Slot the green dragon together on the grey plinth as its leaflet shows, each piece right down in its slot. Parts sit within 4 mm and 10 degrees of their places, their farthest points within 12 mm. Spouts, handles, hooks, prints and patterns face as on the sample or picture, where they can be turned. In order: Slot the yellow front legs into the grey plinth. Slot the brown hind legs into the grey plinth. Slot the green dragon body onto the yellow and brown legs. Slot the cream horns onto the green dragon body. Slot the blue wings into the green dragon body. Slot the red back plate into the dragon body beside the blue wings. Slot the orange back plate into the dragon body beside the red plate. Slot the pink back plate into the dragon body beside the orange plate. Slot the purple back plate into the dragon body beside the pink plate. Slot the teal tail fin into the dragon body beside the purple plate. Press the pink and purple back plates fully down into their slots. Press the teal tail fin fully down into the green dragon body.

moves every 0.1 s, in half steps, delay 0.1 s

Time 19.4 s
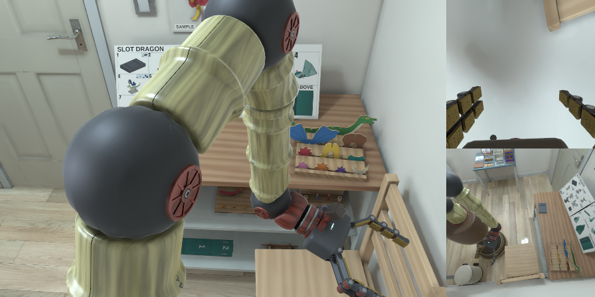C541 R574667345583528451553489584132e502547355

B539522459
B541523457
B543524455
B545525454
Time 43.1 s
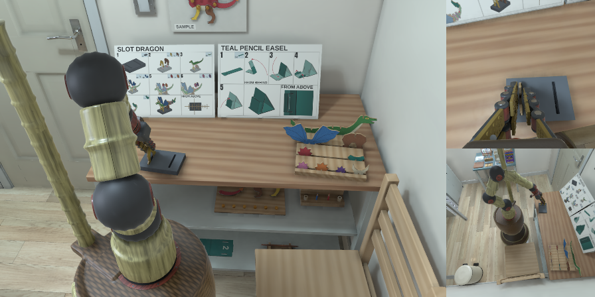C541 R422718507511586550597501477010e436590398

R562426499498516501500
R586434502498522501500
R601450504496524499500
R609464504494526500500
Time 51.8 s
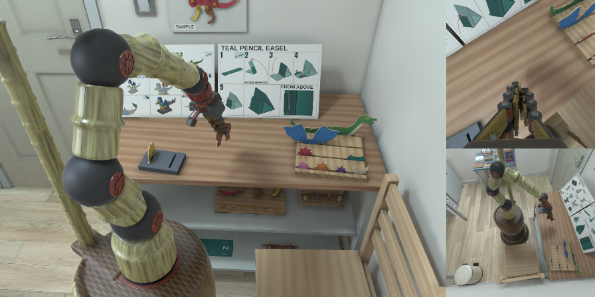C541 R483702506527590535581499441003e438582399

R387504491510468497500
R387506489508470498500
R387506491506470500500
R389508490504470501500
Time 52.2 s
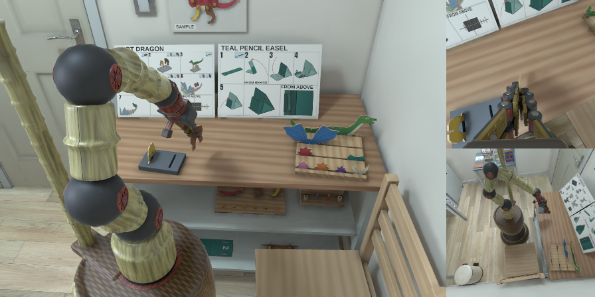C541 R459704504521586546592499460003e436583388

R400518491504472501500
R415532493502476501500
R445544495501484504500
R470546496501492502500
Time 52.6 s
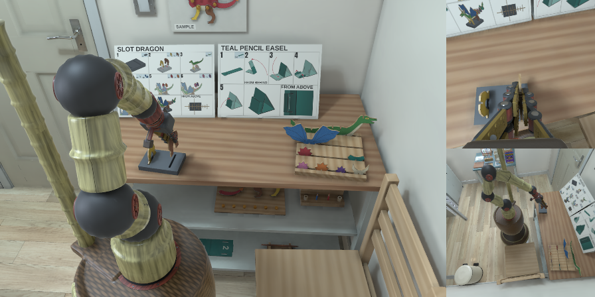C541 R443709503514585550597499475003e437585386

R489536497501496502500
R497522497
hold
hold
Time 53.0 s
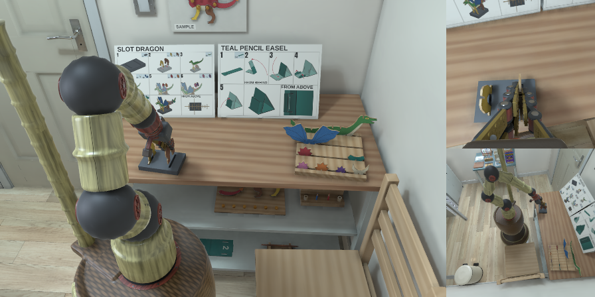C541 R441716503512585551597500477003e437588389

hold
R499498498
hold
R501498498
R504500499
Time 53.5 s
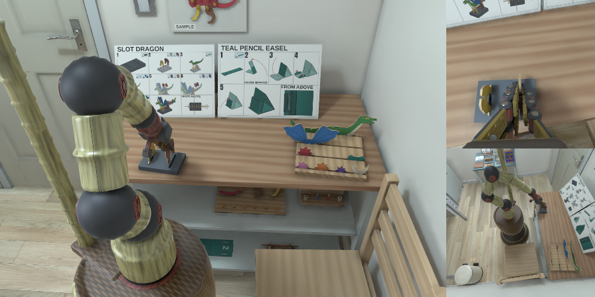C541 R440716503512585551597500477003e437588389

R504504499500502500500
R504506499
R501504498
hold
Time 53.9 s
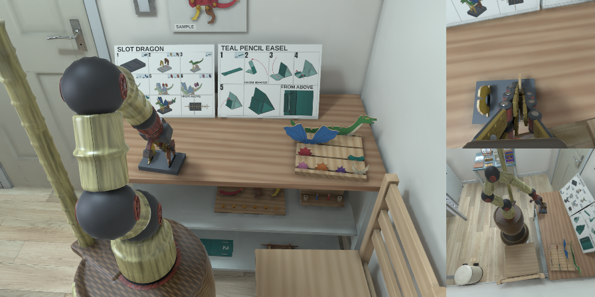C541 R441718503512585551597500476003e437589390

hold
hold
R501498498
hold
R501498498502500499500
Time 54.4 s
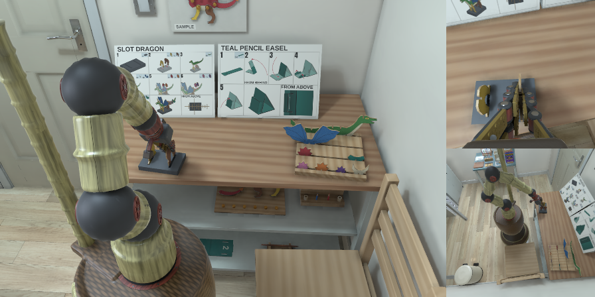C541 R441718503512585551597500477003e437589390

R499498496506500498500
R499498496508500498500
R500500494510498497500
R501504496
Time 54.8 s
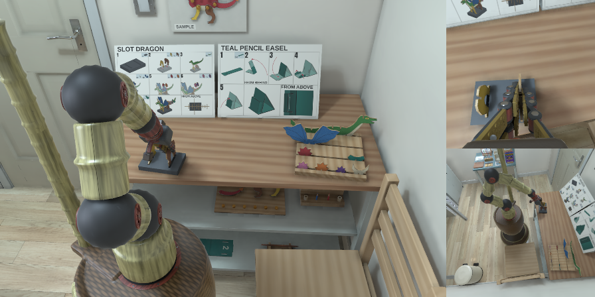C541 R441718503513583554597500477003e437594385

R499506496
R499504496
R500502494
R500500494497500503500
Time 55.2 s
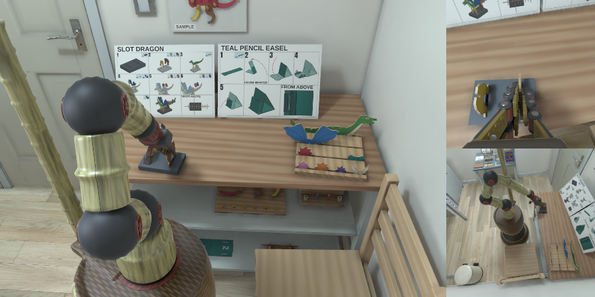C541 R441720502513582555597500477003e437596384

R499500498495500504500
R501502502492500502500
R501504504492500500500
R501508502
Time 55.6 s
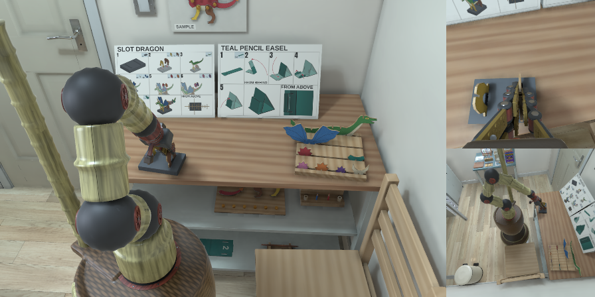C541 R441721502512584552597500477003e437592389

R501510502
R501510498
R501508498
hold
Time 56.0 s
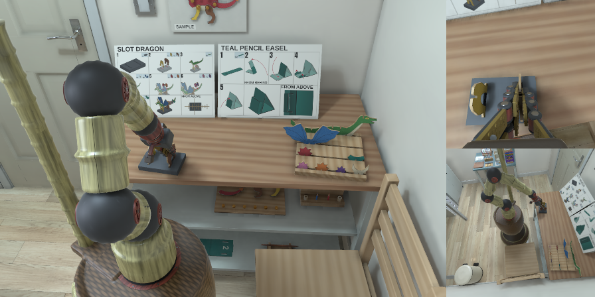C541 R441723503512585551597500477003e437592392

R501506498
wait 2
R501502498
R501500498501502502510
R501498498501502502504
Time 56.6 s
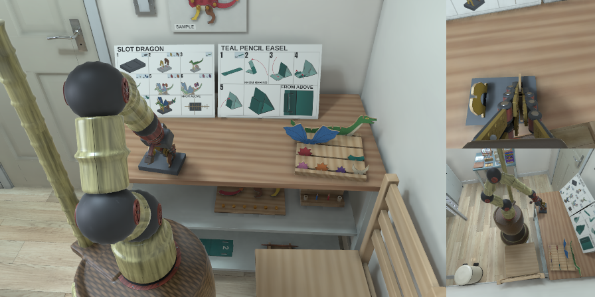C541 R441723503512585551597500477003e437592393

hold
hold
hold
hold
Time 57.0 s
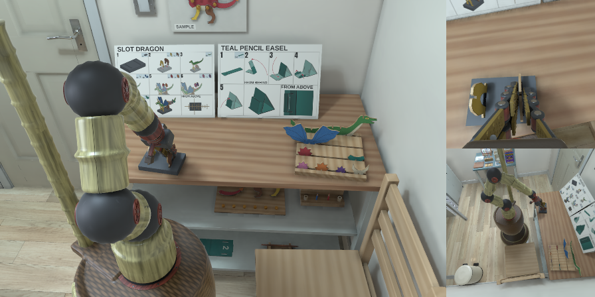C541 R441723503512585551597501477011e437592393

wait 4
R501498498
hold
hold
hold
R501486496
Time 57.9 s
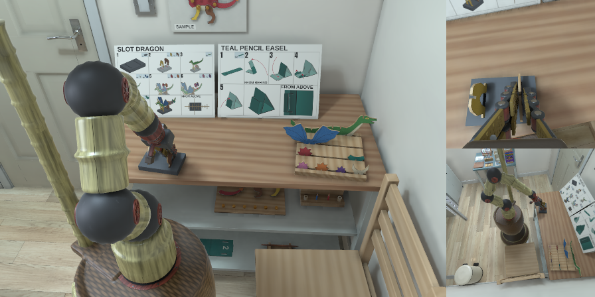C541 R441723503512585551597501477010e437592393

R501474496
R501456498
R504442501500500500518
R520430505500504500500
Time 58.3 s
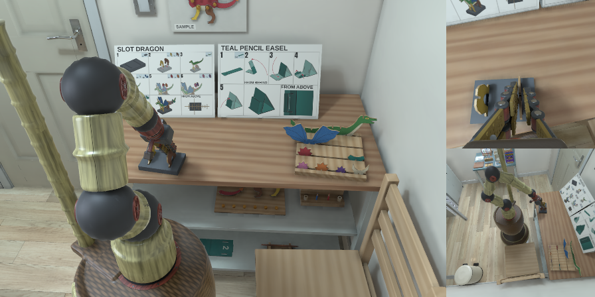C541 R442717503512585551597501477010e437589390

R541428507500512500500
R568446514498520501500
R590468518496526501500
R604486522494530502500
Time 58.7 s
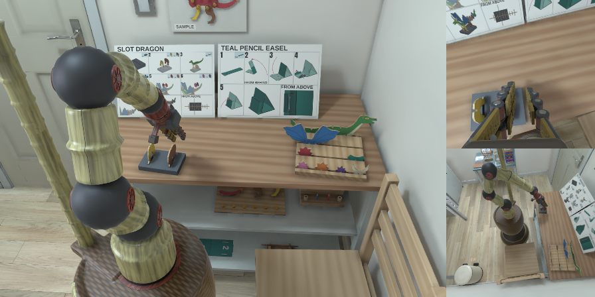C541 R452705505516586549594501467024e436583388

R608490521492530502500
R610492521492532502500
R610492521492532502500
R609494519492532502500
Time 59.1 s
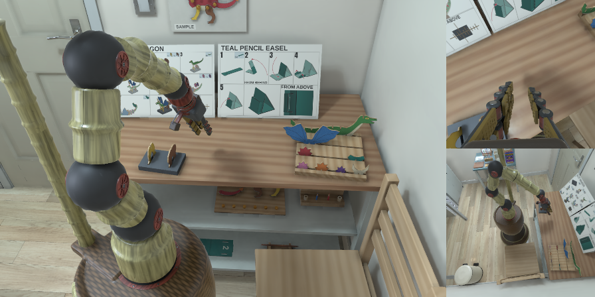C541 R475703510523589539585501447028e437581399

R609492519493532504500
R610492521493532504500
R608494521493530504500
R608494521494530502500
